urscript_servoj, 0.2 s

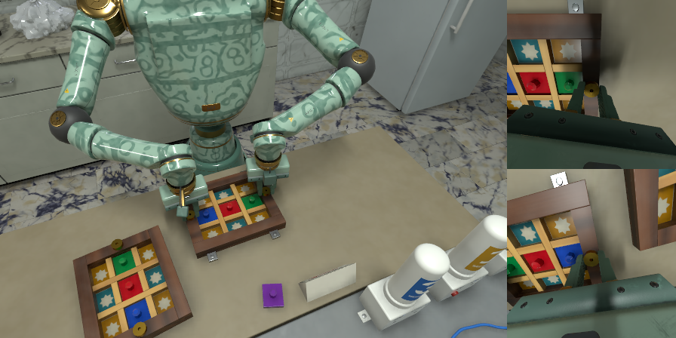R joints 61 26 -73 90 94 -110 -94, 468 -116 50, 0 0 -100, 16 -99 0, 25. L joints 81 28 -102 97 99 -87 94, 437 108 51, -1 1 -100, 9 100 0, 25. Torso joints 356. Base. Camera 971 -65 761, -65 16 -74, 24 97 1
servoj([1.0581, 0.4500, -1.2744, 1.5791, 1.6369, -1.9120, -1.6419]) # right
rq_move(197) # right
servoj([1.4060, 0.4811, -1.7852, 1.6970, 1.7317, -1.5239, 1.6389]) # left
rq_move(197) # left
set_torso([0.356])
set_base([0.000, 0.000, 0.0000])

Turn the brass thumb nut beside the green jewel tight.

servoj([1.0718, 0.4525, -1.2900, 1.5743, 1.6429, -1.8982, -1.1629]) # right
rq_move(255) # right
servoj([1.3826, 0.4871, -1.7552, 1.6963, 1.7239, -1.5448, 1.1592]) # left
rq_move(255) # left
set_base([0.000, 0.000, 0.0001])
